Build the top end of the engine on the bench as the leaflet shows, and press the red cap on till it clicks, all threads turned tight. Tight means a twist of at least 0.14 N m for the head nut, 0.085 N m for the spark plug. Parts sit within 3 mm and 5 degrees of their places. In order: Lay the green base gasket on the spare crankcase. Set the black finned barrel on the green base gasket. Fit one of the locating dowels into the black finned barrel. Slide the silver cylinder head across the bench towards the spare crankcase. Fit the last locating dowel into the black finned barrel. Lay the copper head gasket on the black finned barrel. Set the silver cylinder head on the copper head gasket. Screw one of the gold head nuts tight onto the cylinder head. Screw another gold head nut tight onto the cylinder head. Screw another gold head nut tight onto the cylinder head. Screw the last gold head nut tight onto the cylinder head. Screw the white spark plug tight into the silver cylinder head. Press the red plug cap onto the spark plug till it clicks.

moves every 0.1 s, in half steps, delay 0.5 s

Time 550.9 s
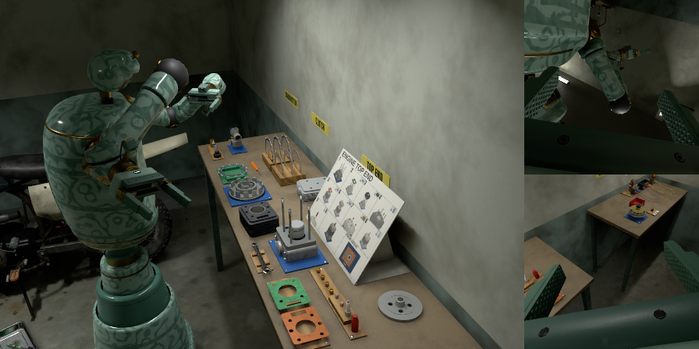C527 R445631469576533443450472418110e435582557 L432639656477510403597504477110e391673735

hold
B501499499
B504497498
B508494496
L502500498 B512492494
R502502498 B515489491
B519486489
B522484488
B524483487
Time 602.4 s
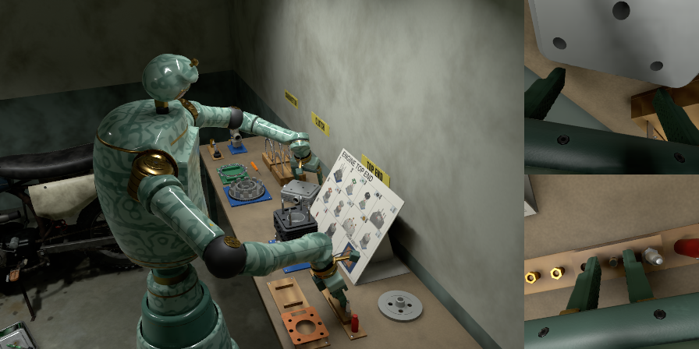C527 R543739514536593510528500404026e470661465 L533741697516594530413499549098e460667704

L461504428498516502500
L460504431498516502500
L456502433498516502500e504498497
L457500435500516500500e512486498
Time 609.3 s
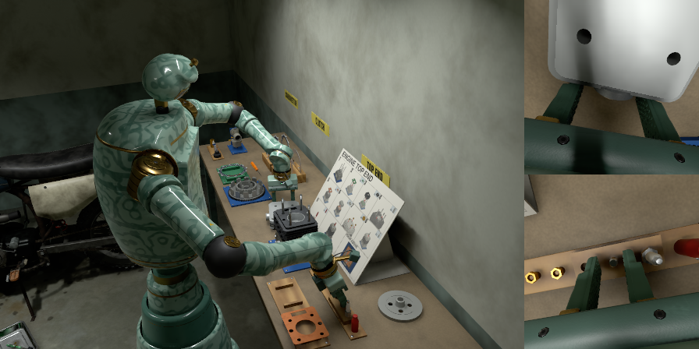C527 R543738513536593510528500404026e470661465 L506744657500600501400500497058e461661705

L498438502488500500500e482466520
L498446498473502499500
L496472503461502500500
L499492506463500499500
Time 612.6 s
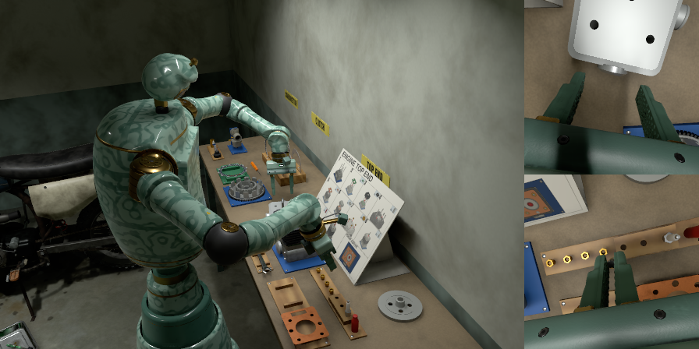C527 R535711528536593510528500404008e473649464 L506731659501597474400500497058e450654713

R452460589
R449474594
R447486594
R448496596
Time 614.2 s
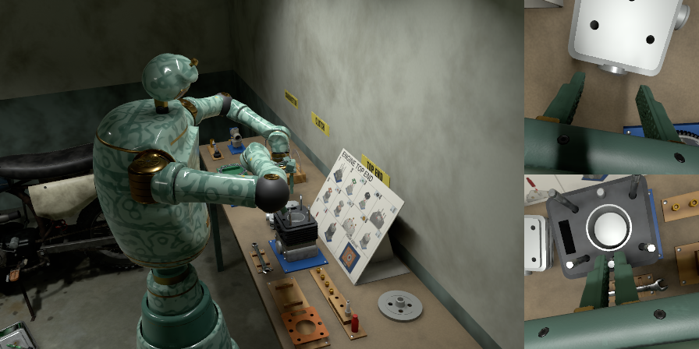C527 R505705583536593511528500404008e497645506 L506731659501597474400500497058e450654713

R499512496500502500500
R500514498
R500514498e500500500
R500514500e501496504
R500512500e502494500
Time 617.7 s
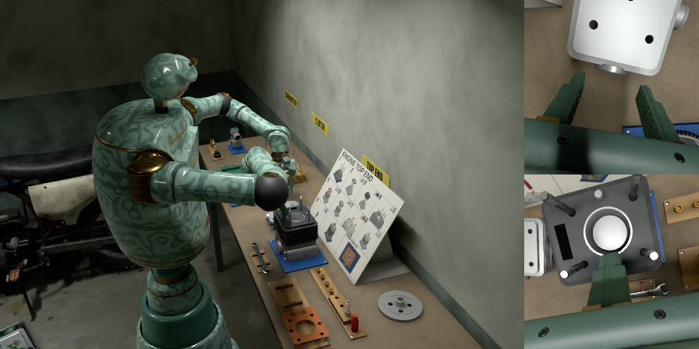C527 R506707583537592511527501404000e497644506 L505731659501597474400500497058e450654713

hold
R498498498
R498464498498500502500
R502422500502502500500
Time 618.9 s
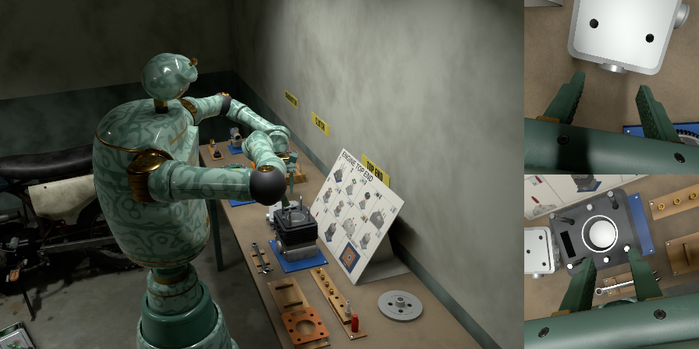C527 R507693576532594511514506401046e495636499 L506731659501597474400500497058e450654713

R507520393516554529500
R507520393516554529500
R507522393514552530500
R508536398514550528500
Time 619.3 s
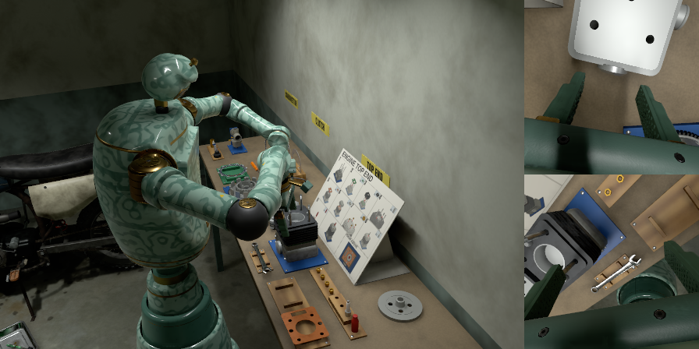C527 R509697551514598514471517406110e484644476 L506731659501597474400500497058e450654713

R510554406513546526500
R508574419511540522500
R505592434510532518500
R504600448507526513500
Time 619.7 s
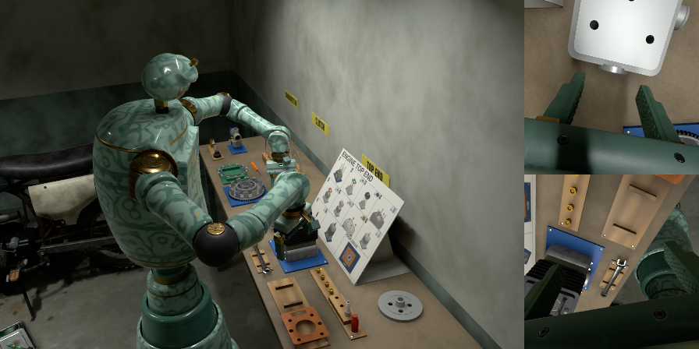C527 R511702527499597523432516429110e467649459 L506731659501597474400500497058e450654713

R504600458504522509500
R504582469504516507500
R502558479503510505500
R500530490
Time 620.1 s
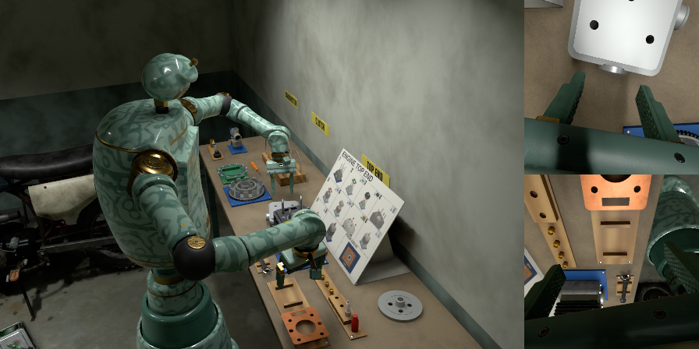C527 R513715508490593535410507457110e456652453 L506731659501597474400500497058e450654713

R500508498e504496501
hold
hold
R500514498500502500500
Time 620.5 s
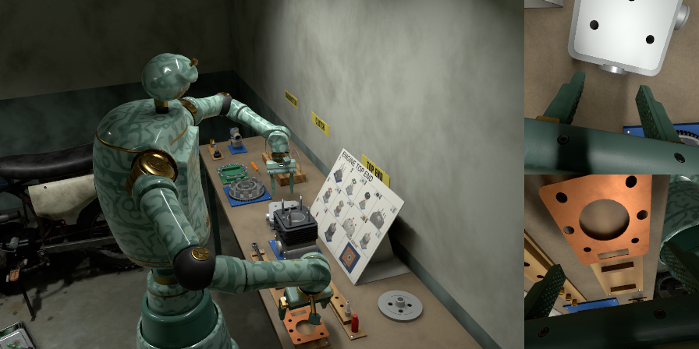C527 R514736499488590541404500471110e456661455 L506731659501597474400500497058e450654713

R501528496
R502526498
R502516500
hold
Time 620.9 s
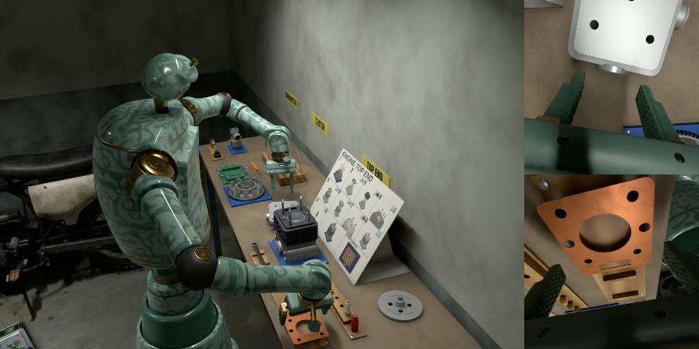C527 R514737498488591541404500471110e456660455 L506731659501597474400500497058e450654713

hold
R498500500500500500484
hold
hold
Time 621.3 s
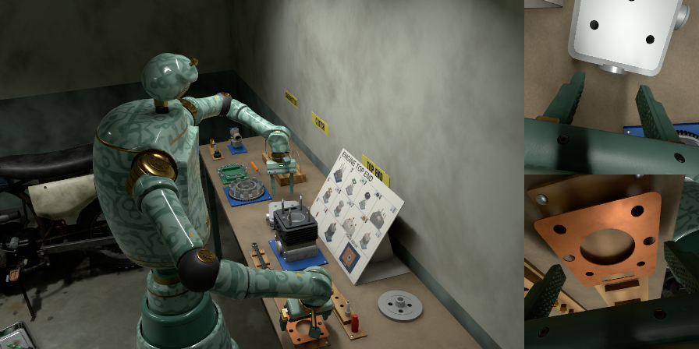C527 R515742498488590541404500472110e457662456 L506731659501597474400500497058e450654713

hold
hold
R500498500500500500493
R500498500500500500504
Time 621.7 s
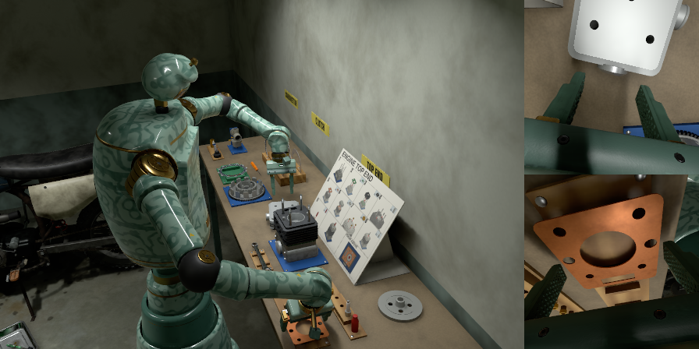C527 R514743498488590541404500472099e457663456 L506731659501597474400500497058e450654713

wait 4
R499474506
R499448516
R499432537
R498428560
R500424569
R500424571
R498426572
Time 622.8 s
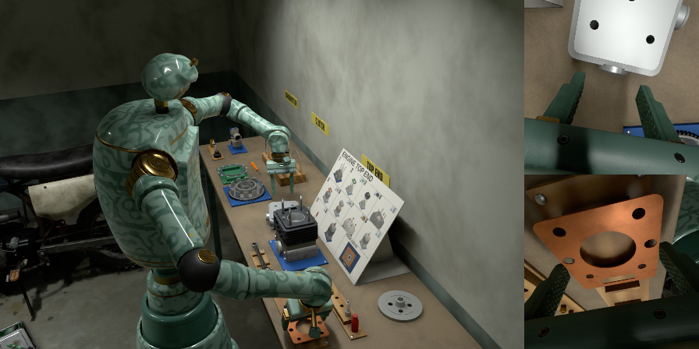C527 R515741499488590541404500472100e457662456 L506731659501597474400500497058e450654713

R498426572
R500424571
R500426571
R499430576
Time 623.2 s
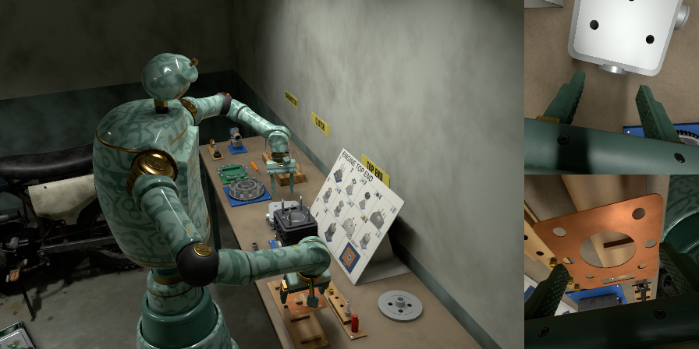C527 R514725510489591541404500472100e458657455 L506731659501597474400500497058e450654713

R500436580
R499448586
R498458592
R499472598
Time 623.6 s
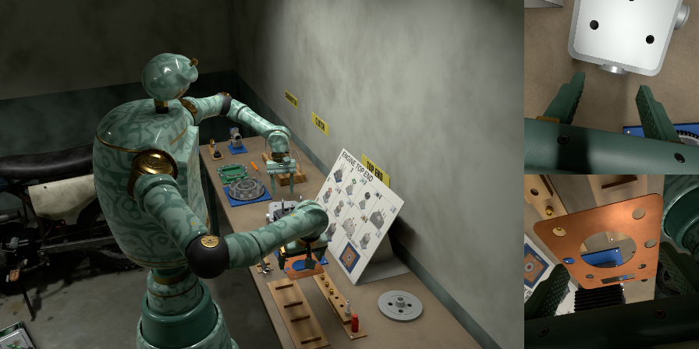C527 R514707527489591540404500472100e466653459 L506731659501597474400500497058e450654713

R500484600
R500494600e551500569
R500502600
R500506602
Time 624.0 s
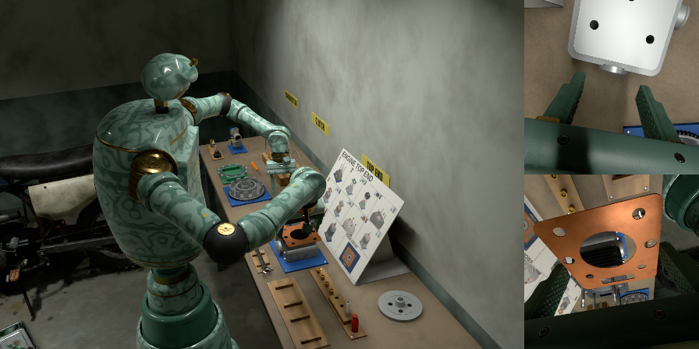C527 R514695543488591540404500472100e474651465 L506731659501597474400500497058e450654713

R499506598
R500504580
R499502557
R500502529
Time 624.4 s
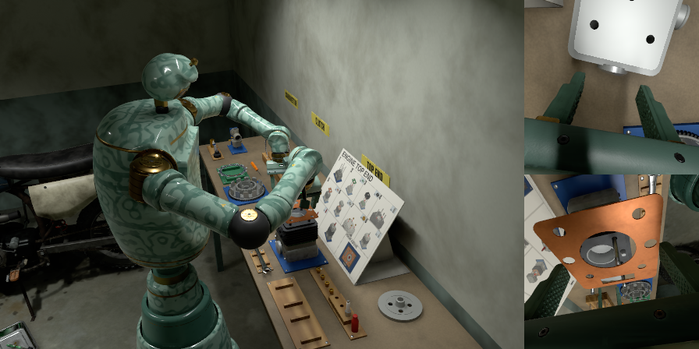C527 R514691565488591540404499472100e485651479 L506731659501597474400500497058e450654713

hold
hold
hold
R498498500
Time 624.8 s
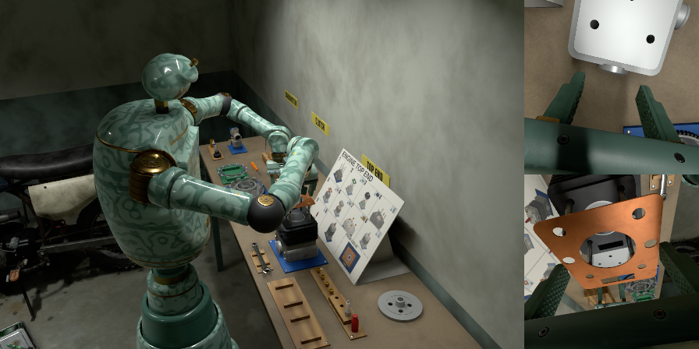C527 R513692587488591540404500472100e494653499 L506731659501597474400500497058e450654713

hold
R498504498
R500516498
R500522498
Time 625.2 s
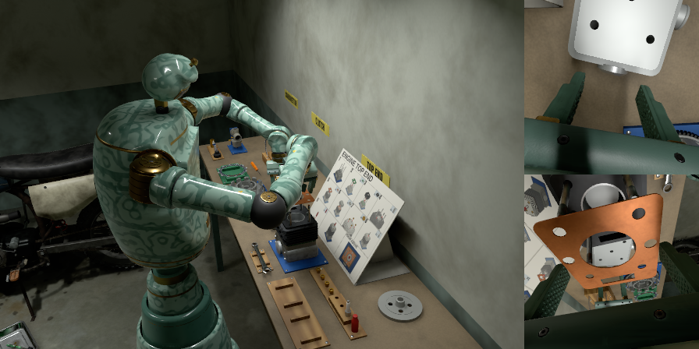C527 R514693590488590541404500472100e494653499 L506731659501597474400500497058e450654713

R500522498
R500530498
R498542500
R498546500
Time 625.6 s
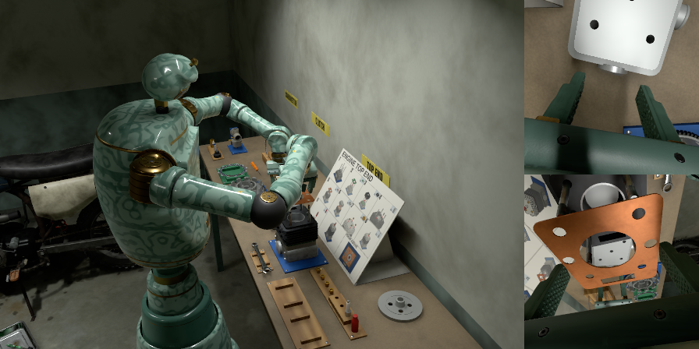C527 R513693590488591541404500472100e494653499 L506731659501597474400500497058e450654713

R498542500
R500534498
R500526498
R500516500
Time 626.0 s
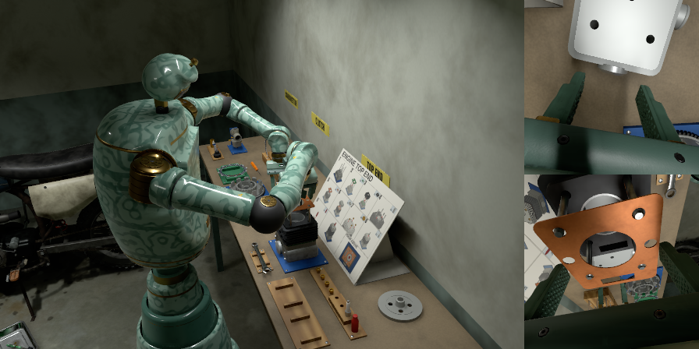C527 R513699589488590541404500472100e493657499 L506731659501597474400500497058e450654713

hold
hold
R498498498
hold
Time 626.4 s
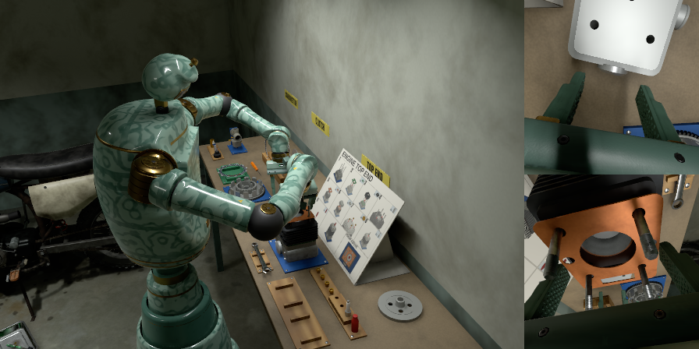C527 R513708589488590541404500472100e492662499 L506731659501597474400500497058e450654713

R498498500500500500510 L498506498
L498520498500502500500
R500480500 L500524498
R500450500 L500512500
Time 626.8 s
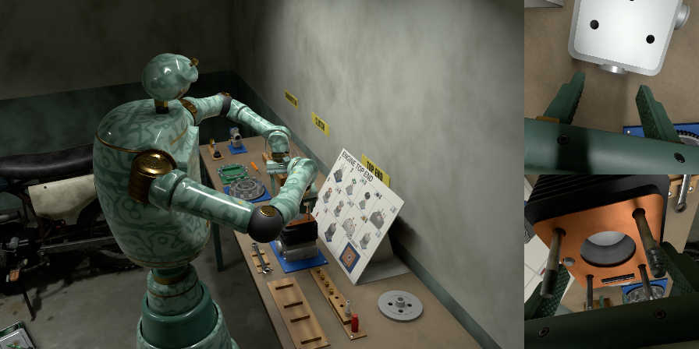C527 R513711590488590541404500472100e492663499 L506731659501597474400500497058e450654713

R499424504500496498500
R496408511499490496500
R493422528498476490500
R491458549498460482500 L500500500
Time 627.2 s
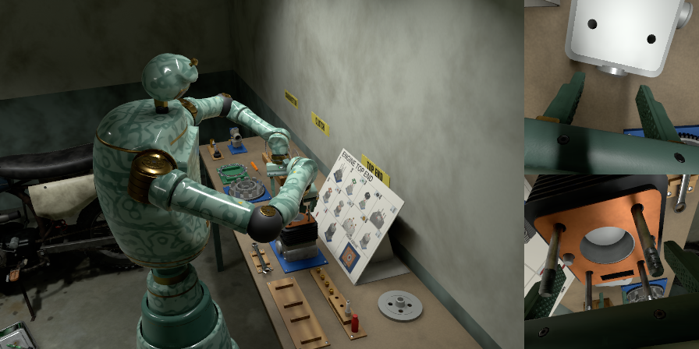C527 R513710589488590541404500472110e492663499 L505734659500597474400500498058e451655712

R490488561500450478500
R490500563499448476500
R490504563499448476500
R488506564499446476500
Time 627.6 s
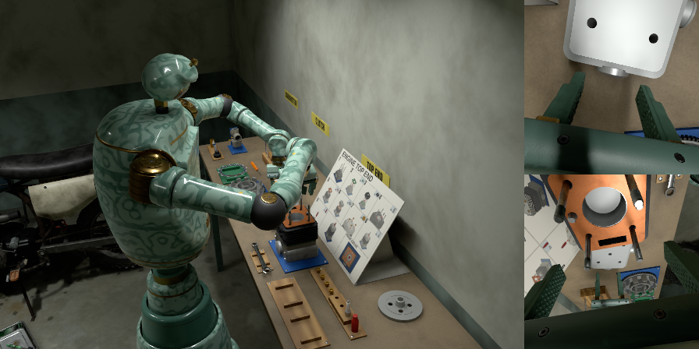C527 R513693591488591540406503467110e494654500 L505735659500597474400500498058e451655712

R489506565499448476500
R491506565501448475500
R490518563501448475500
R490534561499448476500
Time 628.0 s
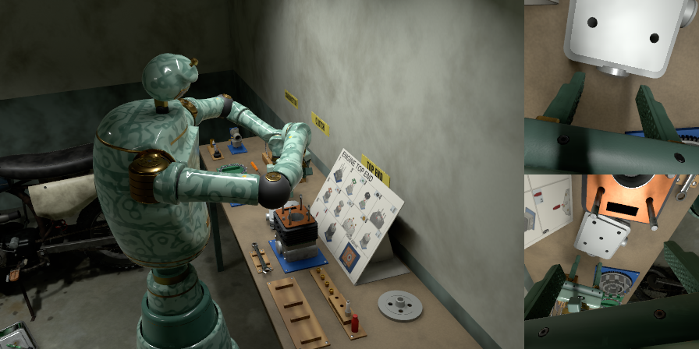C527 R511691604490593535426516434110e498647513 L506735659500597474400500498058e451656712

R491558555500456480500
R493586538501470485500
R496604523500480490500
R497608515500486492500
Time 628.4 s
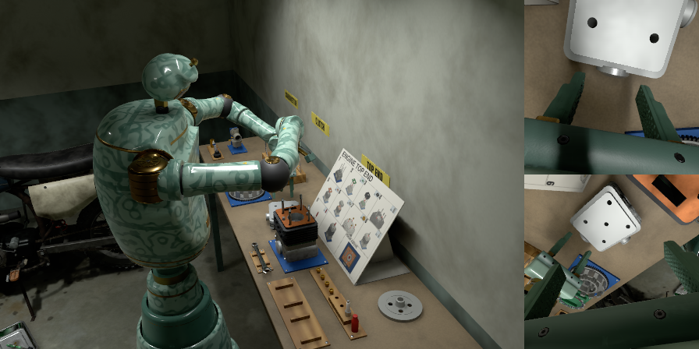C527 R508693619494595531463527411110e498643528 L506735659500597474400500498058e451656712

R496598509501492494500
R497580507501494496500
R499552504
R498522500
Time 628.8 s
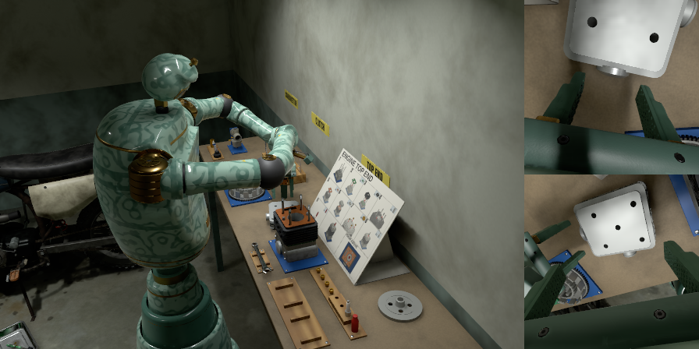C527 R507708629498596529494529404110e496648541 L506735659501597474400500498058e451655712

R500502498500500500500
hold
hold
R496518503 L499520496
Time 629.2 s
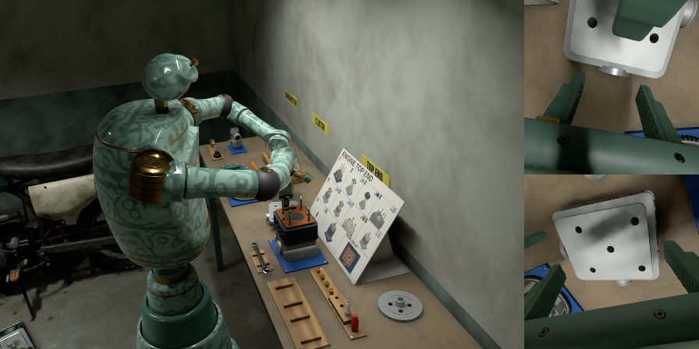C527 R506728632499596529502529404110e491661546 L506735659501597474400500498058e451656712

R495534505 L499538494500502500500
R497532505 L501542494500502502500
R499522506 L501536494
R498514511 L500524490
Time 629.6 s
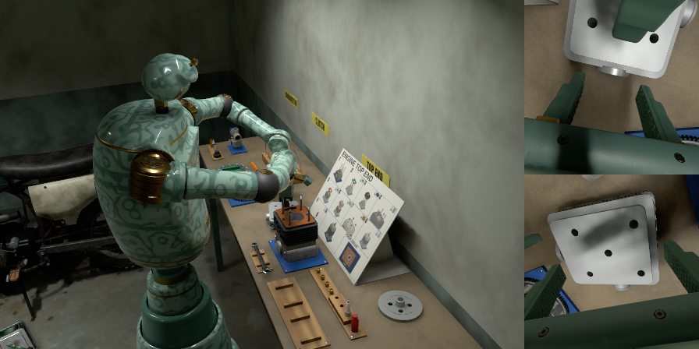C527 R506728632499596529502529404110e491661546 L506735659501597474400500498058e451655712

R498504513 L499510486
R499500515 L499502484
R498498519 L498500480
R498498521 L500498478496502501460
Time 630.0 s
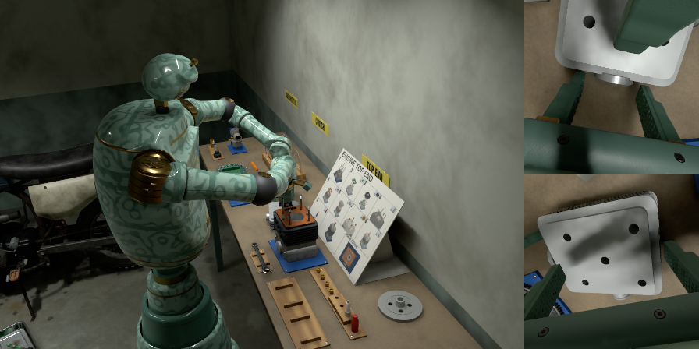C527 R506734633499596529502529404110e490664548 L506743658499597474400499499058e453659710

L499498476494502499460
R496496521 L499498476494502499460
L499498476494502499490
L499498476494502499490
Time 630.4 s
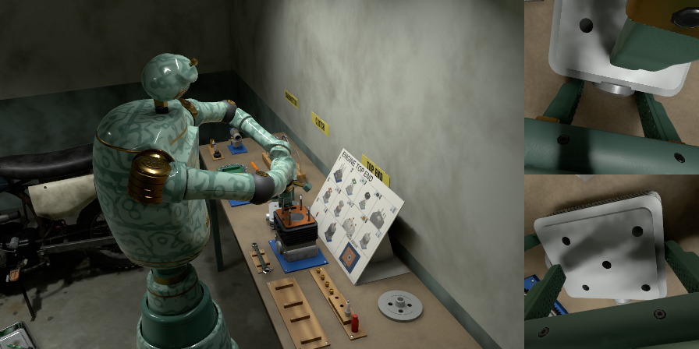C527 R506736634499596527502527404110e488665551 L506745657500597476400499498058e454661709

R495494525 L499498474494502499490
L498498472
hold
L498498472492502500500
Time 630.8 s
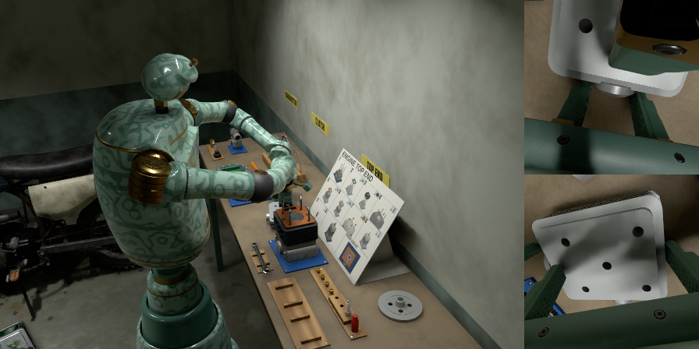C527 R506736634499597525501525403110e487664552 L506745657500597477400499498042e454661709

hold
hold
hold
hold
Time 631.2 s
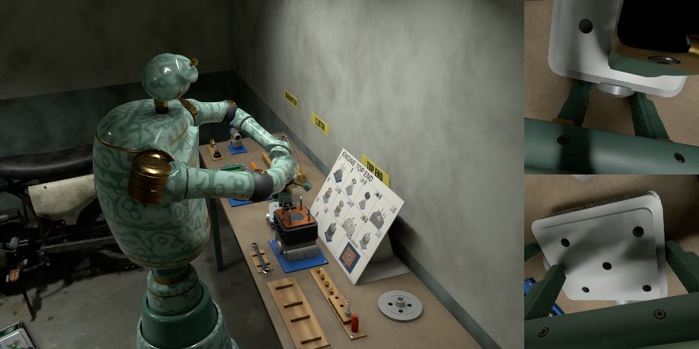C527 R506736634499597524501524403110e487664553 L506745657500597478400499498042e455661709

R496480523514498499500 L498482472494502499500
R496462523516498499500 L498464472496502501500
R496436519 L498436470
R493416516514498499500 L495416466494502499500
R495400515 L497402466
R497392515514496499500 L497394466e500462508
R496388513 L497390466492502500500e503460505
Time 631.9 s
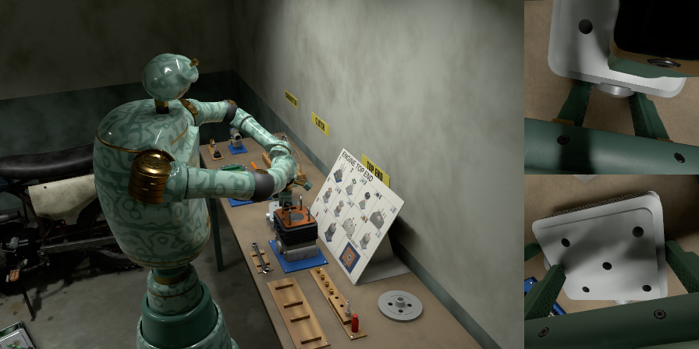C527 R507735634499597525501525403110e488664552 L506744657500598479400499497042e455660709

R496388511 L497388464494502499500
R496388511515498501500 L495388464494502499500
R496388509515496501500 L497390462492500500500
R500398492514494499500 L498396447492498500500
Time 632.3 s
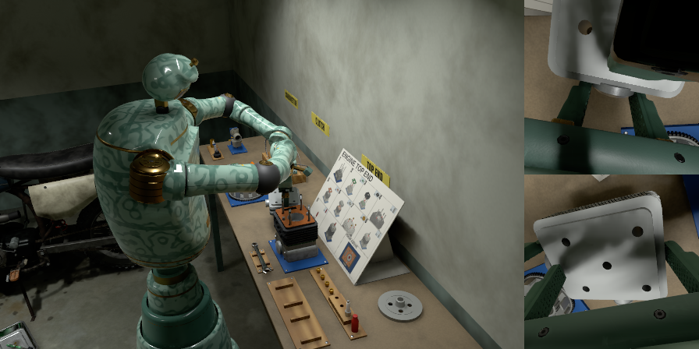C527 R507718633499597526502526404110e492655548 L506727655500598480400499497042e454655711

R502412471514490499500 L500410427494496499500
R507442444514488499500 L502438400493492497500
R509470425514484499500 L505466383491490498500
R512488416515484501500 L508484376492488500500
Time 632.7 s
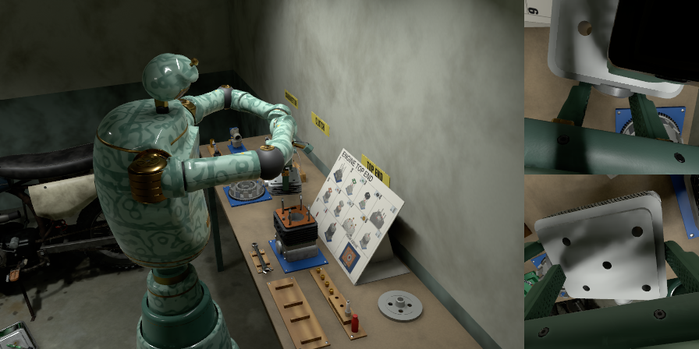C527 R507695630498596527503527404110e495642544 L506704653500598481400499495042e454646712

R510494416513484502500e503522402 L508488376491488498500e577506434
R508496417513482502500 L506490376491488498500
R507496421512484500500 L507488380491488496500
R504496436510488500500 L506488399491492496500
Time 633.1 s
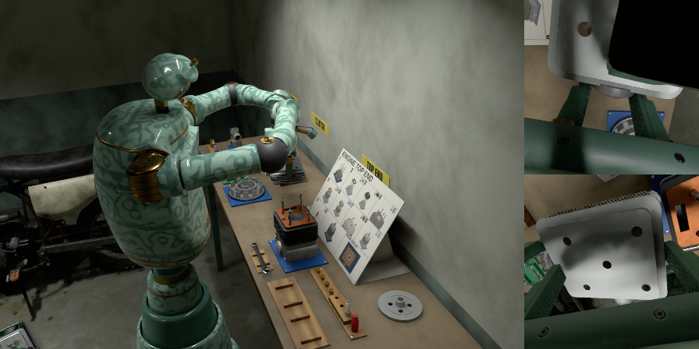C527 R509681617496596527510528404110e497632533 L507690639501598482401499488042e462642708

R500496457511490502500 L505488422491496496500
R495496487 L504488450491498496500
hold
hold
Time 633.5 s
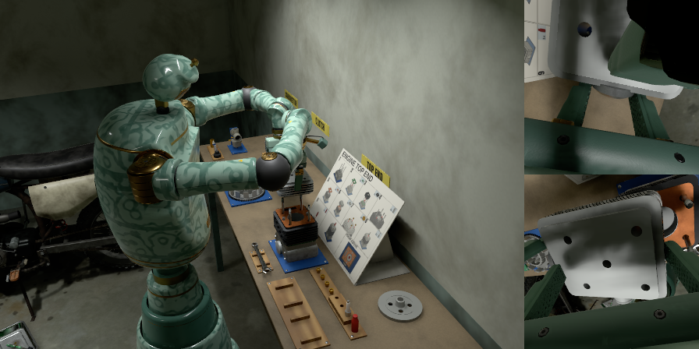C527 R514681595493596529521530407110e498633511 L509690616502598483403498476042e478643694

hold
R490500520510498500500 L503492483
R490506520 L501498485493504493500
R488508523 L502500487
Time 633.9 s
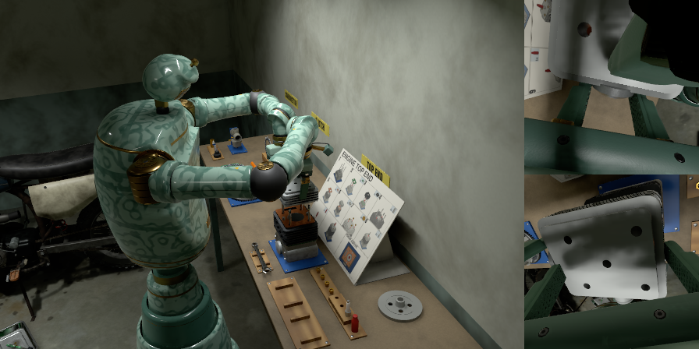C527 R516681584491595529525530408110e495633500 L510691605503599483404498472042e487644683

R488506523512500500500 L502498487
R488502521 L501494485
R489498518510498500500
hold
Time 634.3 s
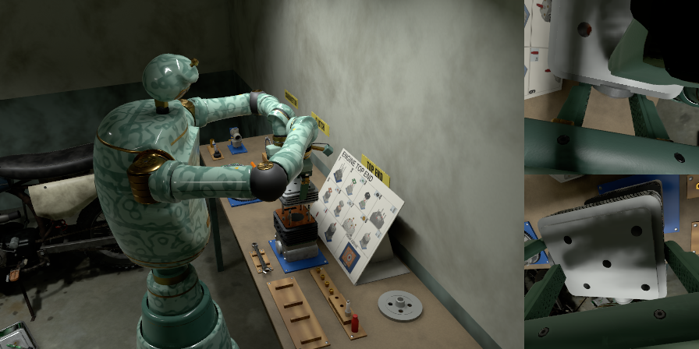C527 R516682584491595529526530408110e495633500 L510691605503599483404498472042e487644683

hold
L501488484493502495500
R489498518 L501490484
R489502518 L501494484
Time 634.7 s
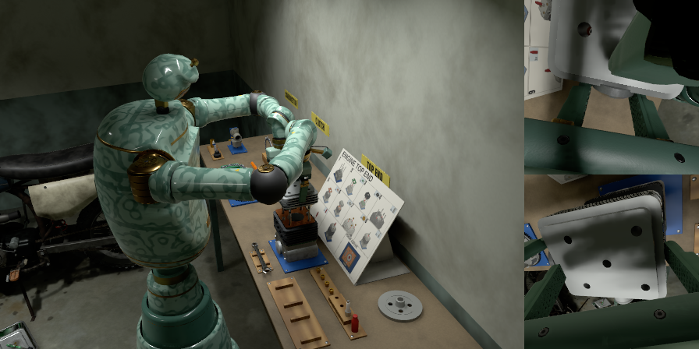C527 R515684584492595530526530408110e495635499 L510693606504599484404499472042e486645683

R489506518511498502500 L501498484
R489508518 L503500483
R491508518 L503500483
L503496483
hold
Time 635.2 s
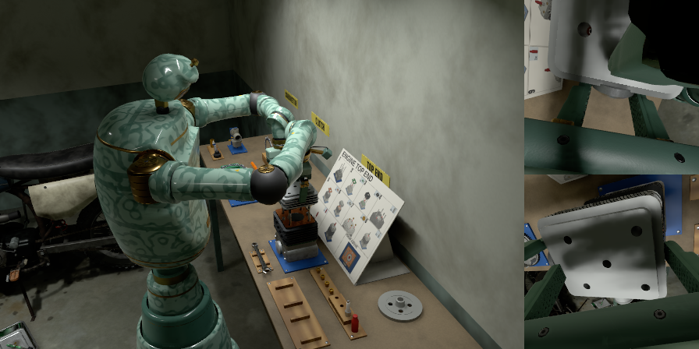C527 R515685585492595530526531408110e495636499 L509694606504599484404500472042e486646683

hold
hold
R489512518 L503504483
R489528518 L502520481
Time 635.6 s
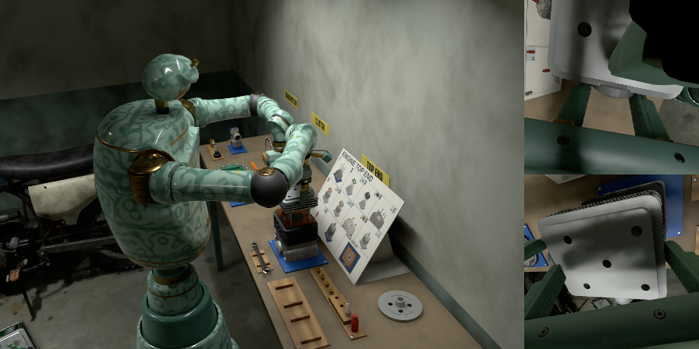C527 R515687585492595530526531408110e495637499 L509696606504599485404499472042e486647683

R489534518 L502526481
R489530518 L502522481
R489526518 L503518483
R489518518 L503510483
R489514518 L503506483
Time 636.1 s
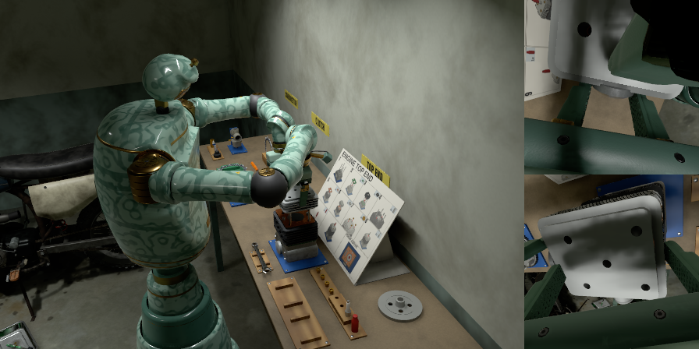C527 R515689585492595530526531408110e495638499 L509698606504599484404500472042e486648683

R489510518 L503502483
R489510518 L502502481
R491508518 L502500481
R491504518 L503496483
